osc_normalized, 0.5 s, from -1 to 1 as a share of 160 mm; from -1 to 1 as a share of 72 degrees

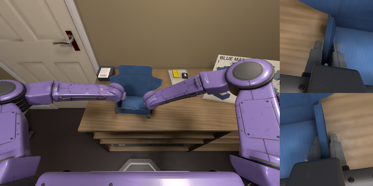R 520 -78 23, 52 -9 -85, -7 -100 6, 16. L 531 136 54, 48 8 -87, -7 -99 -13, 19. Base. Head 0 52. Camera 121 0 625, 62 0 -79, 0 -100 0

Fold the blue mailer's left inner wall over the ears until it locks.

[0.000, 0.000, 0.000, 0.000, 0.000, 0.000, 0.68, 0.001, 0.002, 0.001, -0.001, 0.005, -0.005, 0.82, 0.000, 0.000, 0.000, 0.000, 0.000]
